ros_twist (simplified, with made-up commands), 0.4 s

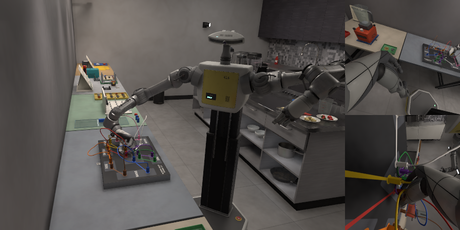R 535 -391 59, 68 42 -60, -52 85 0, 0, tips 18 39 122, 19 62 124, 7 48 67, -11 47 59. L 466 372 401, -43 -54 -73, -90 30 31, 15, tips 16 -29 122, 18 -73 123, 6 -47 80, -11 -44 71. Base. Camera 1626 446 759, -85 -43 -32, -46 89 4

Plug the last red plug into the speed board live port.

right_twist: {linear: {x: 0.002, y: 0.004, z: -0.034}, angular: {x: 0.00, y: 0.00, z: 0.00}}
right_gripper: {position: 0.000}
right_thumb: {thumb_x: 0.000, thumb_y: 0.000, thumb_z: 0.000}
right_index: {index_x: 0.001, index_y: -0.002, index_z: 0.002}
right_middle: {middle_x: 0.000, middle_y: 0.000, middle_z: 0.000}
right_ring: {ring_x: 0.000, ring_y: 0.000, ring_z: 0.000}
left_twist: {linear: {x: -0.001, y: 0.001, z: 0.000}, angular: {x: 0.00, y: 0.00, z: 0.00}}
left_gripper: {position: 0.015}
left_thumb: {thumb_x: 0.000, thumb_y: 0.000, thumb_z: 0.000}
left_index: {index_x: 0.000, index_y: 0.000, index_z: 0.000}
left_middle: {middle_x: 0.000, middle_y: 0.000, middle_z: 0.000}
left_ring: {ring_x: 0.000, ring_y: 0.000, ring_z: 0.000}
cmd_vel: {linear: {x: 0.000, y: 0.000}, angular: {z: 0.000}}
